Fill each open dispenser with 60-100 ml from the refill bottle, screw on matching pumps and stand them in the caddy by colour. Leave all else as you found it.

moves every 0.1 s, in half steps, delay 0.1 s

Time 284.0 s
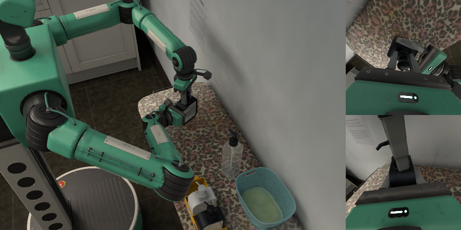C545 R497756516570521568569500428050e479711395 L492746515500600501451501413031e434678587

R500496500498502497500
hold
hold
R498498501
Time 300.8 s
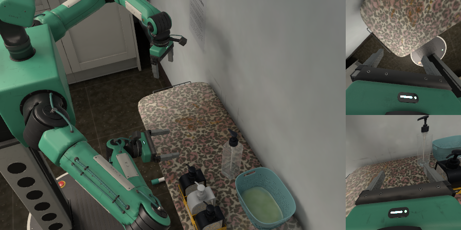C545 R479750461594521528528500404110e462714364 L469724542500600501452501412110e412667614

hold
hold
hold
hold
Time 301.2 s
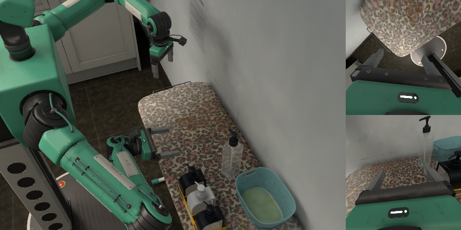C545 R479750462594521527528500404110e462714365 L469724542500600501452501412110e412667614

R499500498
hold
hold
hold
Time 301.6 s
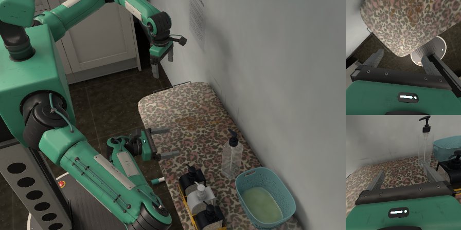C545 R479750461594521528528500404110e462714364 L469724542500600501452501412110e412667614

hold
hold
hold
hold
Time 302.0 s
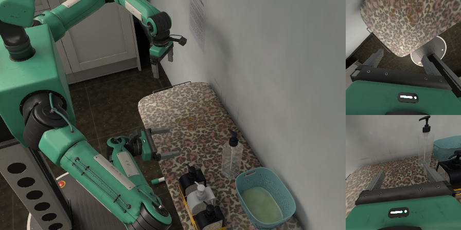C545 R479750461594521528528500404110e462714364 L469724542500600501452501412110e412667614

hold
hold
hold
hold
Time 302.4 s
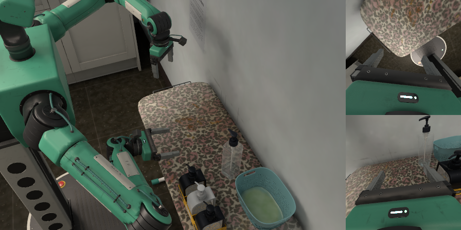C545 R479750461594521528528500404110e462714364 L469724542500600501452501412110e412667614

hold
hold
hold
hold
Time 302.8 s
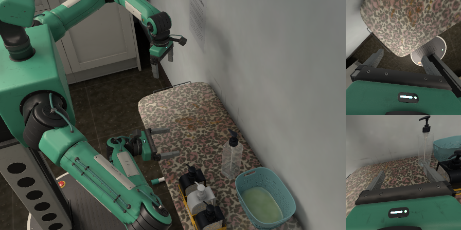C545 R479750461594521528528500404110e462714364 L469724542500600501452501412110e412667614

hold
hold
hold
hold
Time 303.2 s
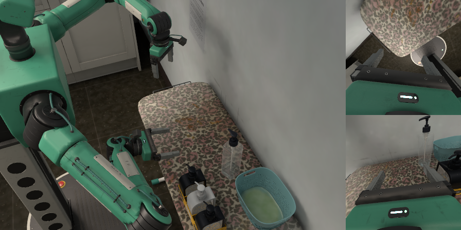C545 R479750461594521528528500404110e462714364 L469724542500600501452501412110e412667614

hold
hold
hold
hold
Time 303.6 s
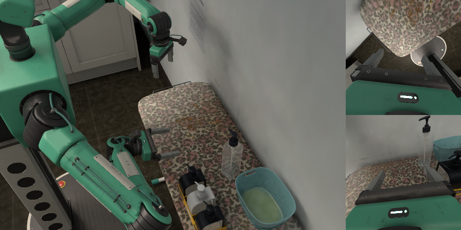C545 R479750461594521528528500404110e462714364 L469724542500600501452501412110e412667614

hold
hold
hold
hold
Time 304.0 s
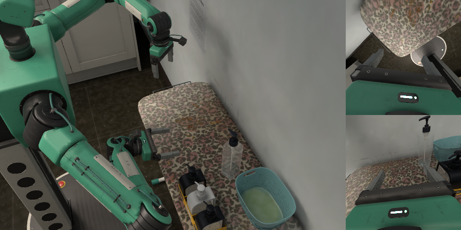C545 R479750461594521528528500404110e462714364 L469724542500600501452501412110e412667614

hold
hold
hold
hold
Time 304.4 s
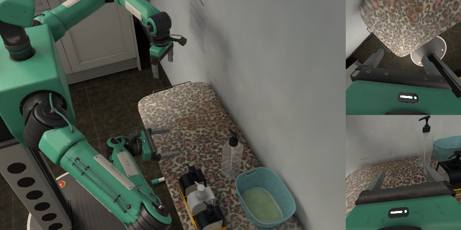C545 R479750461594521528528500404110e462714364 L469724542500600501452501412110e412667614

hold
hold
hold
hold
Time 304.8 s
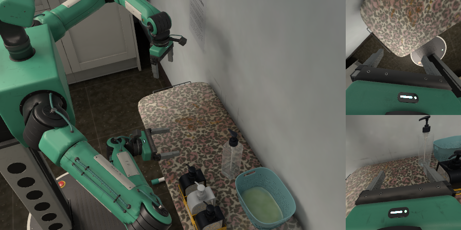C545 R479750461594521528528500404110e462714364 L469724542500600501452501412110e412667614

hold
hold
hold
hold
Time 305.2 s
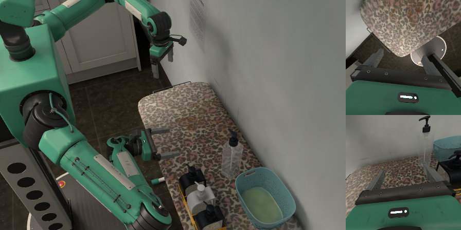C545 R479750461594521528528500404110e462714364 L469724542500600501452501412110e412667614

hold
hold
hold
hold
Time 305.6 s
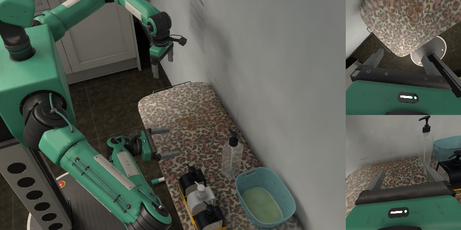C545 R479750461594521528528500404110e462714364 L469724542500600501452501412110e412667614

hold
hold
hold
hold
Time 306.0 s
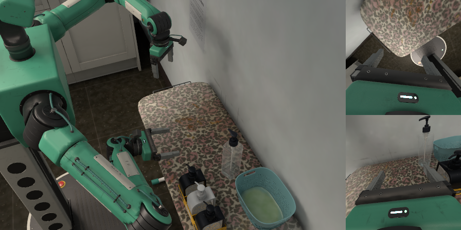C545 R479750461594521528528500404110e462714364 L469724542500600501452501412110e412667614

hold
hold
hold
hold
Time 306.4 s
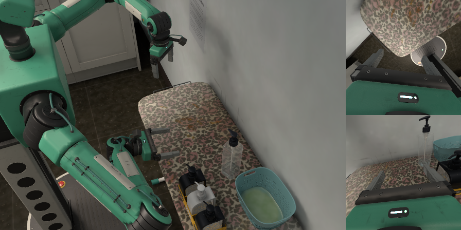C545 R479750461594521528528500404110e462714364 L469724542500600501452501412110e412667614

hold
hold
hold
hold
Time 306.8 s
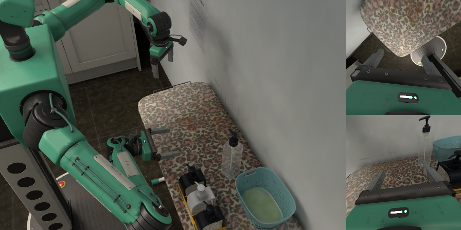C545 R479750461594521528528500404110e462714364 L469724542500600501452501412110e412667614

hold
hold
hold
hold
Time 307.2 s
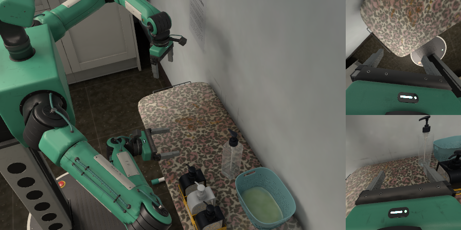C545 R479750461594521528528500404110e462714364 L469724542500600501452501412110e412667614

hold
hold
hold
hold
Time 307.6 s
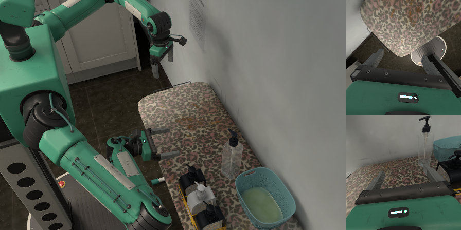C545 R479750461594521528528500404110e462714364 L469724542500600501452501412110e412667614

hold
hold
hold
hold
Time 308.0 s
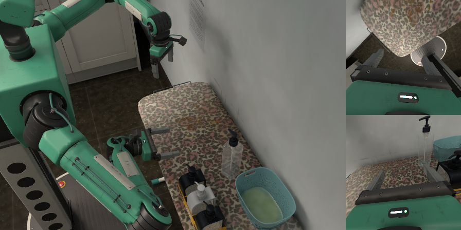C545 R479750461594521528528500404110e462714364 L469724542500600501452501412110e412667614

done
